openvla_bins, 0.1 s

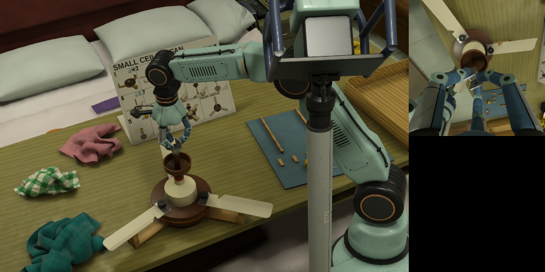R -91 14 1536, 5 74 67, 40 -63 66, 18, tips 0 -21 146, 7 4 141, -19 13 147. Base. Camera 1290, -6 -76 -65

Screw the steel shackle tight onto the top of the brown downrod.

129 128 128 132 159 155 6 128 128 128 128 128 128 128 128 128 128 128 128
